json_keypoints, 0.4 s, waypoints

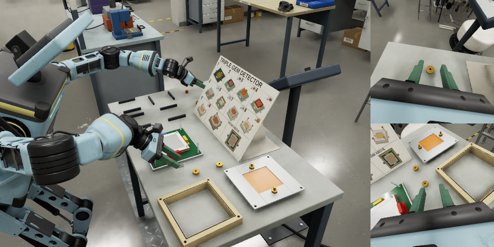R 583 -222 95, 74 -10 -66, -14 -99 0, 34. L 782 408 63, 78 15 -60, 19 -98 0, 42. Base. Camera 554 -1004 749, 7 84 -54, 99 -12 -5
{"right": {"points": [494.3, -209.6, 174.3, 587.2, -195.1, 95.0, 579.6, -248.8, 94.8]}, "left": {"points": [687.6, 390.0, 135.4, 787.5, 377.3, 63.1, 775.9, 438.5, 63.2]}, "base": [0.0, 0.0, 0.000]}

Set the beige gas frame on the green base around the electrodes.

{"right": {"points": [526.6, -321.0, 164.6, 604.7, -265.5, 87.5, 622.3, -316.9, 87.4]}, "left": {"points": [687.4, 389.5, 135.1, 787.3, 376.9, 62.8, 775.7, 438.1, 62.9]}}
